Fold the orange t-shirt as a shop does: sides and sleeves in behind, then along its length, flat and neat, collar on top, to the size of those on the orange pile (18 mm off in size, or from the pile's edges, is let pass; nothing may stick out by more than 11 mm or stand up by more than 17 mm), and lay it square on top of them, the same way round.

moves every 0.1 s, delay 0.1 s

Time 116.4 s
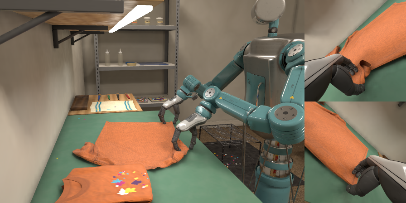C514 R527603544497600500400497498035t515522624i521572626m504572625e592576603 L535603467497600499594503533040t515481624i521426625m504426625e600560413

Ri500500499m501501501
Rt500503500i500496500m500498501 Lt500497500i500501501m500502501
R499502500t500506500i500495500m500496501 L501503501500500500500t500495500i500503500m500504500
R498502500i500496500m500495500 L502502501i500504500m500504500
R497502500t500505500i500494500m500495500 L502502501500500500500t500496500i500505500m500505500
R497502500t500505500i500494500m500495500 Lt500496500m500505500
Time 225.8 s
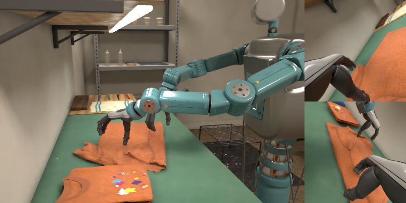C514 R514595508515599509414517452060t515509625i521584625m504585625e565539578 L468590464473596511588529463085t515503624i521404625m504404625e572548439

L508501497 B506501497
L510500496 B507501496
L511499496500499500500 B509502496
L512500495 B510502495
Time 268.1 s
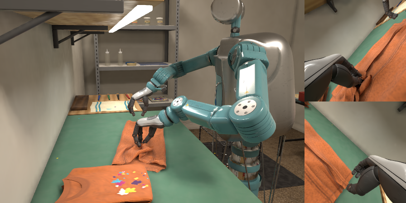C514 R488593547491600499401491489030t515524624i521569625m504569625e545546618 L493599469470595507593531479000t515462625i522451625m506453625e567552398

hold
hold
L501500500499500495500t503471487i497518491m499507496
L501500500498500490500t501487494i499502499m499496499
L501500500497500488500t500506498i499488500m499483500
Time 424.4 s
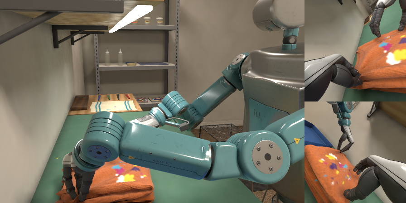C514 R484586417462591482418458461060t515509624i521584625m504584625e544583499 L460589374490599509571513431000t516464626i521449626m504449626e550556353

L499498499t504465484i497524489m501512494
L498496499
L498495499
L498494499t503464484
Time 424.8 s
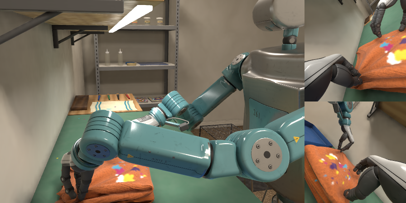C514 R484586417462591482418458461060t515509624i521584625m504584625e544583499 L460588374490599509571513431000t517464626i522450626m503455624e549555353

Rt500500501 L499495499
L499496499
L499497499
hold
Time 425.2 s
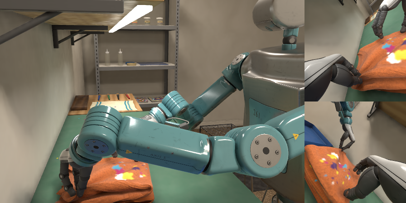C514 R484586417462591482418458461060t515509625i521584625m504584625e544583499 L459586373490599509571513431000t517462626i523449626m503456623e549553353

Lt502465483
hold
Rt500499499
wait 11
Rt500499501
hold
hold
hold
hold
Lm502506497
hold
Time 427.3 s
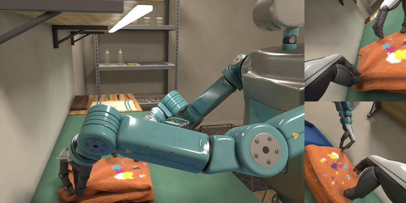C514 R484586417462591482418458461060t515509625i521584625m504584625e544583498 L459586373490599509571513431000t517462626i523449626m503456623e549552353

Rt500499499
Lm501507496
hold
hold
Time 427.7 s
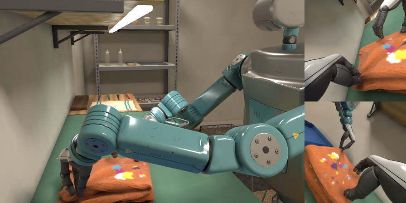C514 R484586417462591482418458461060t515509624i521584625m504584625e544583498 L459586373490599509571513431000t517462626i523449626m504456624e549552353

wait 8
Rt500499501
hold
L499500500
L498500500
L498500499
L498500499
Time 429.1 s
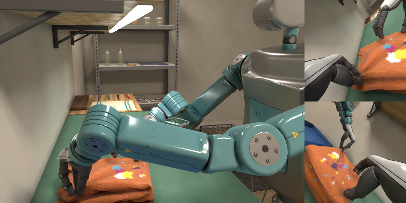C514 R484586417462591482418458461060t515509625i521584625m504584625e544583499 L459585374490599509571513431000t517462626i523449626m503457623e548552353

Rt500499499 L497500499
L496500499
L496500499
L496501499
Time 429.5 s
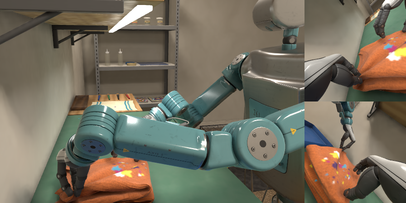C514 R484586417462591482418458461060t515509624i521584625m504584625e544583498 L457585373490599509571513431000t517462626i523449626m503457623e547550354

L497501499
L496500499
L496501499500499500500
L496501499500498500500
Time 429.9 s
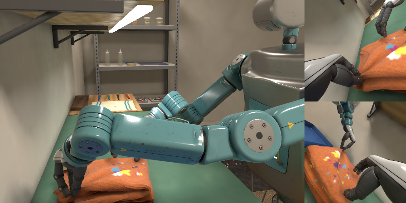C514 R484586417462591482418458461060t515509624i521584625m504584625e544583499 L456586373490599509571513431000t517462626i523449626m503457623e546546356

Rt499499500 L497502498
L497502498500499500500
L497502499500499500500
L497502500500499500500
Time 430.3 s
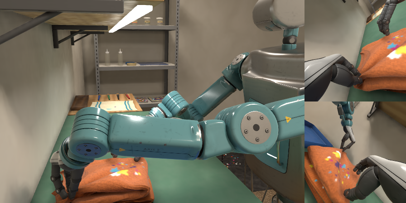C514 R484586417462591482418458461060t515509624i521584625m504584625e544583499 L455586372490599509573513433000t517462626i523449626m503457623e545543357

Rt500499501 L497502499500499500500
L498501499
L499501500500499500500
hold
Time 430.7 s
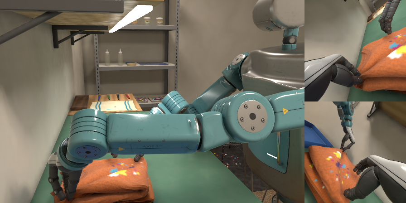C514 R484586417462591482418458461059t515510625i521584625m504584625e544583499 L454587372490599509574513434000t517462626i523449626m503457623e544539359

hold
Rt499498500
hold
Rt499498499
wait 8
Rt499498500
hold
hold
hold
hold
Rt500498501
hold
hold
hold
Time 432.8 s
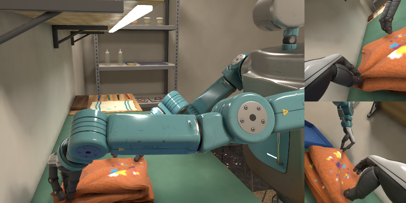C514 R484586417462591482418458461060t515509625i521584625m504584625e544583499 L453587372490599509574513434000t517462626i523449626m503457623e544539359

hold
Rt499498499
hold
hold
hold
hold
hold
hold
hold
Rt499499500
hold
hold
hold
hold
hold
hold
hold
hold
hold
hold
hold
hold
hold
hold
Rt500499501
hold
hold
hold
hold
Rt499498499
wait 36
Ri500499500m500499500
R500498500t500506500i500494500m500494500
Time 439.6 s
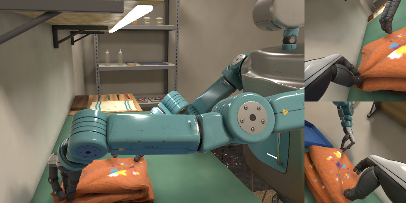C514 R484586417462591482418458461060t515509624i521584625m504584625e544583499 L453587372490599509574513434000t517462626i523449626m503457623e544539359

R500495500t500512500i500488500m500488500
R500493500t500512500i500488500m500488500
R500493500t500511500i500489500m500489500
R500492500t500503500i500495500m500495500
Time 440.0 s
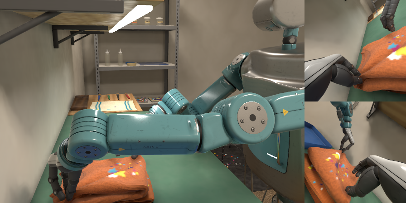C514 R484584417462591482418458461038t515520624i521573625m504573625e544582498 L453587372490599509574513434000t517462626i523448626m503457623e544539359

R500492501t500502500i500496500m500496500
R499492501t500503500
R499493501t500506499i500495499m500498499
R500493500t500501500i501500500m500499500
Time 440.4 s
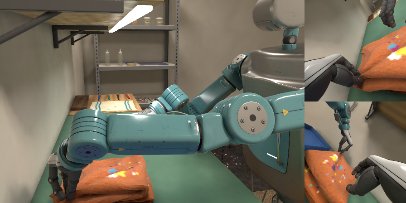C514 R484581417462591482418458461029t515524624i521568625m504568625e543581498 L453587372490599509574513434000t517462626i523448626m503457623e544540359

R499494501501499500500t500501500i500501500
R496495501501496499500m500501500e493491505
R492496502501494497500
R488497503502493496500
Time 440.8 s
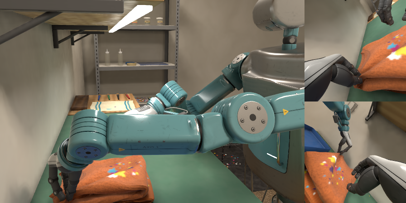C514 R483578418464591482419459458027t515526624i521568625m504568625e541579498 L453587372490599509574513434000t517462626i523448626m503457623e544539359

R485496503502492497500
R481497503502492497500
R479497503502492497500
R479497502502492497500
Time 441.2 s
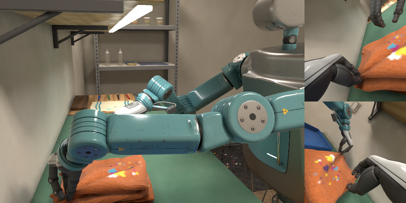C514 R476577419471594481422465447027t515526624i521568625m504568625e537574501 L453587372490599509574513434000t517462626i523448626m503457623e544539359

R480498501502492497500
R481499500502492497500
R483499500502493497500
R485500499502494497500
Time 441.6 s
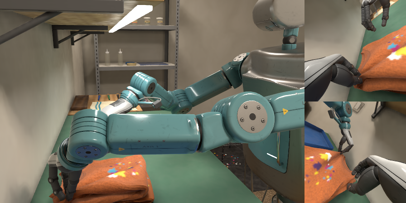C514 R468577420477596481428471437027t515526624i521568625m504568625e533567500 L453587372490599509574513434000t517462626i523448626m503457623e544539359

R487501498502494498500
R487503498502494498500
R487503498502495499500
R488504498502495499500
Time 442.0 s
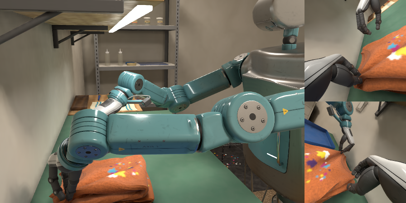C514 R462577419483597482433475430027t515526624i521568625m504568625e530562497 L453587372490599509574513434000t517462626i523448626m503457623e544539359

R489504498502495499500
R489504498502495498500
R490505498502495498500
R491505498501496499500
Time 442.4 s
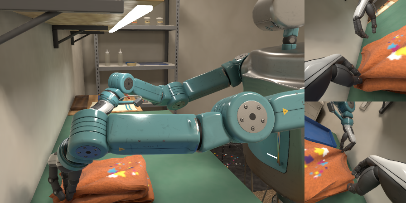C514 R457579418486598484438479425027t515526624i521568625m504568625e528558493 L453587372490599509574513434000t517462626i523448626m503457623e544539359

R492505497501496499500
R493504497501497499500
R494504497501497499500
R494505498501497499500
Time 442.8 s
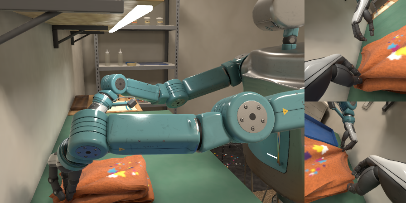C514 R454581417489598485442481421027t515526624i521568625m504568625e526555489 L453587372490599509574513434000t517462626i523448626m503457623e544539359

R495504498501497499500
hold
hold
hold
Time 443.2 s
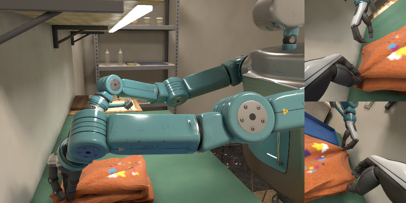C514 R453582417491599486444483419027t515526624i521568625m504568625e526552485 L453587372490599509574513434000t517462626i523448626m503457623e544539359

hold
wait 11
R499502499
R499504499
R500505498
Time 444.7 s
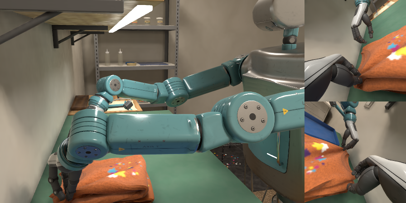C514 R452583417491599486444483419027t515526624i521568625m504568625e526552485 L453587372490599509574513434000t517462626i523448626m503457623e544539359

R501506498
R501508497
R501508497
R501508497
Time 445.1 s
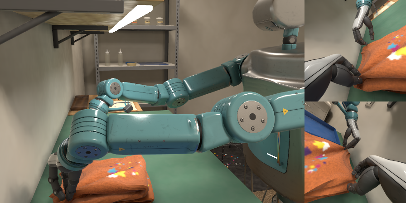C514 R453586415491599486444483419027t515526624i521568625m504568625e526553484 L453587372490599509574513434000t517462626i523448626m503457623e544539359

R500507498
R500506499
R500504499
R500503499
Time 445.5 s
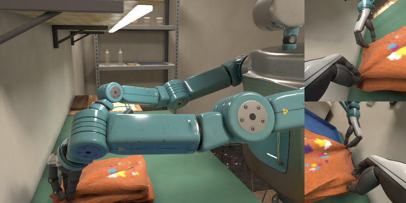C514 R453589415491599486444483419027t515526624i521568625m504568625e527555483 L453587372490599509574513434000t517462626i523448626m503457623e544539359

hold
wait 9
R500500499t500505500i500496500m500496500
R499499498
Rt500505500i500495500
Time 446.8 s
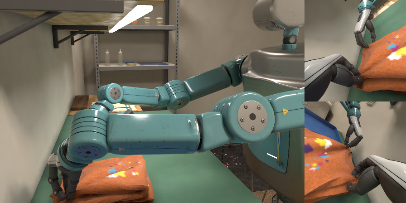C514 R453589414491599486444483419026t515526624i521567625m504568625e527555483 L453587372490599509574513434000t517462626i523448626m503457623e544539359

R499500498t500504500i500495500m500496500
R499500498t500504500i500495500m500496500
Rt500504500i500495500
R499500499t500504500i500495500m500496500
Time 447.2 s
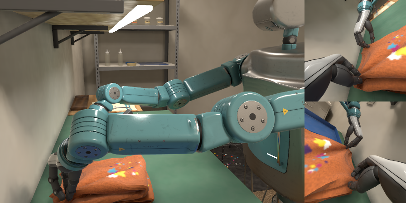C514 R452589414491599486444483419014t515532624i521561625m504562625e527554482 L453587372490599509574513434000t517462626i523448626m503457623e544539359

R498500499t500504500i500495500m500496501
R498499498t500504500i500495500
R499500498t500504500i500495500m500496500
R499500498t500505500i500494500m500494500
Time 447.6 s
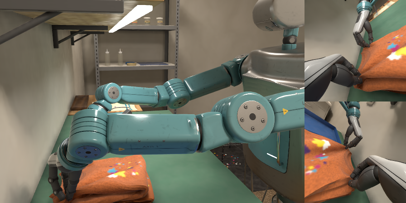C514 R452589413491599486444483419005t516537624i521556626m504558626e527553481 L453587372490599509574513434000t517462626i523448626m503457623e544539359

R499500498t500505500i500494499
Rt500506500i500493498m500495500
Rt500508499m500494499
Rt500503499i500497499m500494500
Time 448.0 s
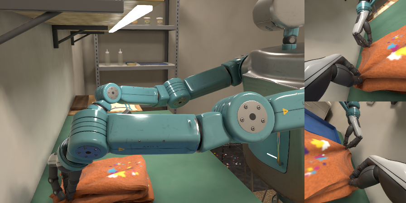C514 R452589412491599486444483419000t515538626i521552626m504552626e527552480 L453587372490599509574513434000t517462626i523448626m503457623e544539359

Rt501514495i499491497m500496498
R499499500t502526490i498483493m500493496
R499498501t504535483i497477489m501491493 L500500500500499500500
R498497501m501491494
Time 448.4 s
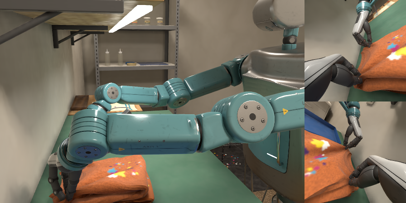C514 R451589412491599486444483419000t515539626i520551626m504549625e527552480 L453587372490599509574513434000t517462626i523448626m503457623e544539359

R498497501 L500501500500498500500
R498497500t505530485 L499500501
R497498501t505528486 L500501501500498501500m502505497
R497499501 L500500501500498501500
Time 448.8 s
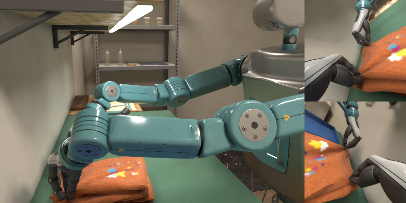C514 R451587413491599486444483419000t513545624i521548625m505549625e526551479 L453587372490599509576514436000t517462626i523448626m503457623e545543358

R497500501 L500501500501498500500m501506496
R497500501 L499500501501498500500
R497500501 L499500502500498500500
R497501500 L500500501500498500500
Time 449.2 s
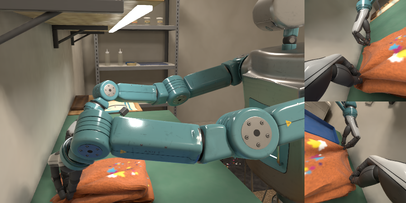C514 R449587413491599486444483419000t512545623i521548625m504550625e526549478 L453587373489599509577515438000t518462626i523448626m506455624e546546357

R497502500 L500500501500498501500
R497502500 L500501500
R498502501 L499501500500499500500
R499501501
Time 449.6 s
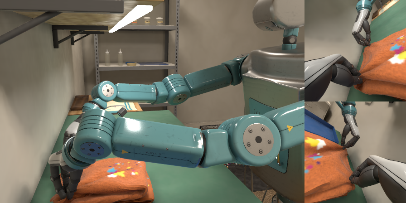C514 R448588413491599486444483419000t512545623i521548625m504550625e526548476 L453587373488599509579515440000t517462626i523448626m506455624e547549356

hold
hold
hold
R500498500
R500495500
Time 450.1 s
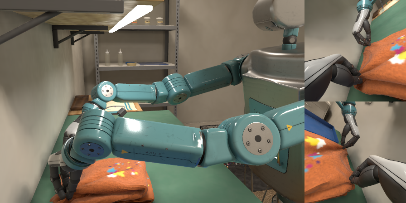C514 R448588414491599486444483419000t512545623i521548625m504550625e526548476 L453588373488599509579515441000t517462626i523448626m506455624e546549356

R500493500
R500492499
R501493499
R502494499
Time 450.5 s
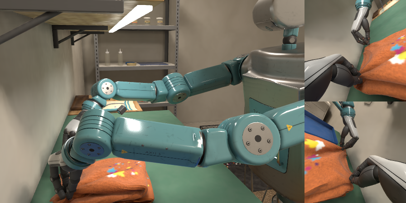C514 R448585413491599486444483419000t512545623i521548625m504550625e526547476 L453588373488599509579515441000t517462626i523448626m506455624e546549356

R504497498
R506498495t504512496i499493497m500496498
R511499491t504511496i499494497
R517500487t503506497i500497498m499498499
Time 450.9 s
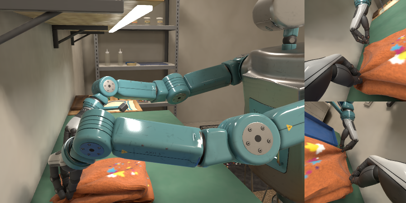C514 R450583412491599486444483419000t512545624i521548625m504550625e526548478 L453588373488599509579515441000t517462626i523448626m506455624e546549356

R521501483t502503498i501499499m499500500
R521500483t501500499i501500500m500501500
R517501485t501502499e501506503
R512501489t501502499m500499500e501503501
